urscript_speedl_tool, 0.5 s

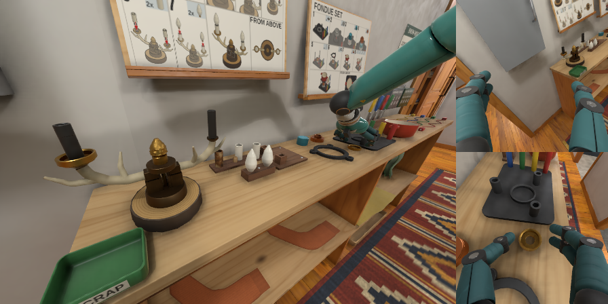R 509 209 567, 67 64 36, 58 -16 -80, 56, tips 0 -37 145, 12 36 146, -12 36 147. L -416 -85 -256, -6 20 98, 91 41 -3, 126, tips 0 75 145, 12 -74 147, -12 -74 147. Base. Head -29 25. Camera 1070, 0 42 91, 100 0 0

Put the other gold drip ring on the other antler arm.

speedl(in_tool([-0.008, -0.005, 0.027, 0.00, 0.01, 0.01]), a=5) # right
rq_move(159) # right
set_thumb([0.000, 0.006, 0.000]) # right
set_index([0.000, -0.007, 0.002]) # right
set_middle([0.000, -0.009, 0.003]) # right
speedl(in_tool([0.000, 0.000, 0.000, 0.00, 0.00, 0.00]), a=5) # left
rq_move(0) # left
set_thumb([0.000, 0.000, 0.000]) # left
set_index([0.000, 0.000, 0.000]) # left
set_middle([0.000, 0.000, 0.000]) # left
set_base([0.000, 0.000, 0.000])
set_head([0.00, 0.00])
